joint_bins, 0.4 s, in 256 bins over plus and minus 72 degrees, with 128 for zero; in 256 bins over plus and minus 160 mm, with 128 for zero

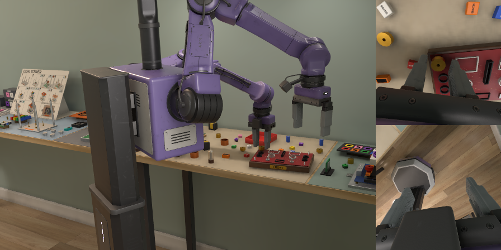R joints 170 -19 -33 126 44 -68 -27, 363 -370 244, 0 0 -100, 0 -100 0, 94. L joints 101 16 64 85 -54 -81 -73, 516 28 53, 0 0 -100, 34 -94 0, 39. Torso joints 721. Base. Camera -508 -1185 600, 48 83 -28, 86 -51 -5

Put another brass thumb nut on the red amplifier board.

128 128 128 128 128 128 128 255 142 149 122 150 131 128 151 106 128 128 128 128
